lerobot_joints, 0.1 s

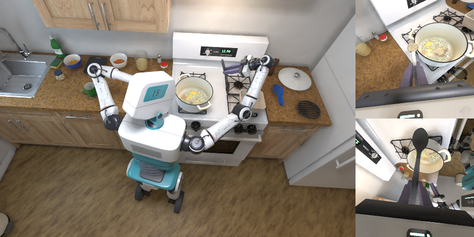R joints 104 42 -47 42 -71 112 113, 559 -298 1308, 19 75 -63, -98 11 -16, 23. L joints 126 38 -97 132 -100 75 83, 437 72 1144, 63 -18 -75, -26 -97 1, 13. Torso joints 392. Base. Camera -464 -267 2216, 54 14 -83, 29 -96 2
{"right_j1.pos": 103.5, "right_j2.pos": 41.7, "right_j3.pos": -46.9, "right_j4.pos": 41.9, "right_j5.pos": -71.0, "right_j6.pos": 111.6, "right_j7.pos": 113.2, "right_grip.pos": 18, "left_j1.pos": 125.9, "left_j2.pos": 38.1, "left_j3.pos": -97.2, "left_j4.pos": 132.1, "left_j5.pos": -99.7, "left_j6.pos": 74.9, "left_j7.pos": 83.4, "left_grip.pos": 10, "t1.pos": 391.9, "forward.pos": 0.0, "left.pos": 0.0, "turn_left.pos": 0.0}

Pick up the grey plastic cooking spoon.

{"right_j1.pos": 101.9, "right_j2.pos": 45.4, "right_j3.pos": -44.6, "right_j4.pos": 48.4, "right_j5.pos": -67.2, "right_j6.pos": 108.1, "right_j7.pos": 128.6, "right_grip.pos": 1, "left_j1.pos": 125.9, "left_j2.pos": 38.1, "left_j3.pos": -97.2, "left_j4.pos": 132.2, "left_j5.pos": -99.8, "left_j6.pos": 75.0, "left_j7.pos": 83.5, "left_grip.pos": 0, "t1.pos": 391.9, "forward.pos": -0.1, "left.pos": 0.1, "turn_left.pos": 0.0}
